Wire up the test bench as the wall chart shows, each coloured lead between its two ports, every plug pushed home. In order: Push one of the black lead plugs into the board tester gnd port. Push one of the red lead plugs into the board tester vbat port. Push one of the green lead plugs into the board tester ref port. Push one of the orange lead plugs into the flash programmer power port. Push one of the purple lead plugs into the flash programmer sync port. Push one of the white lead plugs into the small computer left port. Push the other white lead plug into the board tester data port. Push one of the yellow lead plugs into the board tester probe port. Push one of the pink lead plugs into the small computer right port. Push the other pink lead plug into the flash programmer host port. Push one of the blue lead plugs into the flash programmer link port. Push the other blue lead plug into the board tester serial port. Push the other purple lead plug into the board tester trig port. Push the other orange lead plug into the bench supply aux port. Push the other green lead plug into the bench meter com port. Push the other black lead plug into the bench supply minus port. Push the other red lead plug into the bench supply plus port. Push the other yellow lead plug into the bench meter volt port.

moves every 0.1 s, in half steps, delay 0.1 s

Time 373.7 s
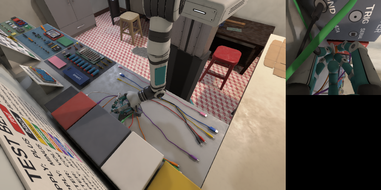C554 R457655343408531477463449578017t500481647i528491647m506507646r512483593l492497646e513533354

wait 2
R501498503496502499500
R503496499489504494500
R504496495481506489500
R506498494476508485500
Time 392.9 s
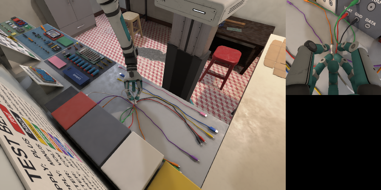C554 R483653358503562422439564548023t500471647i528491647m506507647r512483593l492497647e467513403

R483496471498538506500
R481496470498538506500
R479496469499538508500
R477498469499538508500
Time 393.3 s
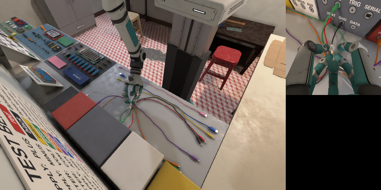C554 R478653351479561423452562562023t500471647i528491647m506507647r512483593l492497647e472515391

R476500471500536506500
R474504470500532506500
R472506471500528506500
R470508471500526506500
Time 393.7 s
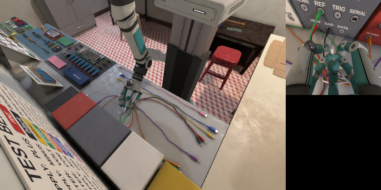C554 R472653345458560431466560573023t500471647i528491647m506507647r512483593l492497647e482516376

R470510471501526509500
R473508474502522507500
R478506478501518504500
R482504485501514504500
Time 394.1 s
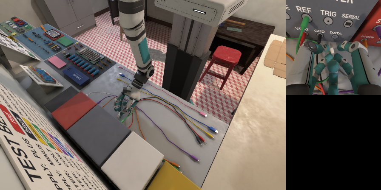C554 R466655339445558440476558578023t500471647i528491647m506507647r512483593l492497647e491518367

R488504492501510504500
hold
hold
hold
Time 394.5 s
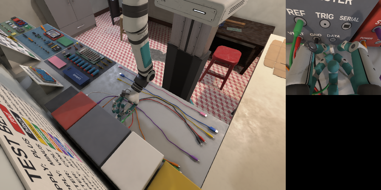C554 R463656337440557444479557579023t500471647i528491647m506507647r512483593l492497647e494520364

hold
R502494505499498496500
R506490513498494493500
R509486522499488491500
R514486528499482489500
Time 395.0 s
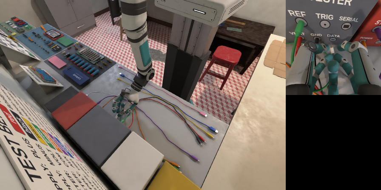C554 R464655338442558442479558579023t500471647i528491647m506507647r512483593l492497647e493518366

R516484533498476489500
R519486538498472489500
R520488541497468490500
R519490538496464494500
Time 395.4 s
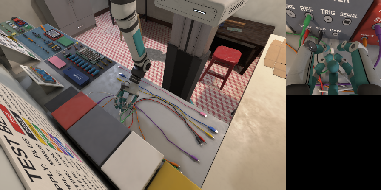C554 R468653344457562434472560575023t500471647i528491647m506507647r512483593l492497647e483514376

R520494539498464495500
R522496539498464495500
R524500540498464495500
R525504543499464497500
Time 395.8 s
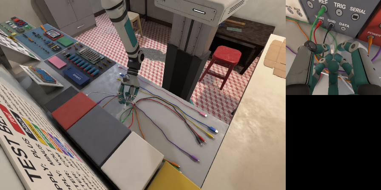C554 R473651352478562425456563564023t500471647i528491647m506507647r512483593l492497647e472512391

R529508546499462497500
R532512547499462497500
R534514548500464500500
R533514545500466500500
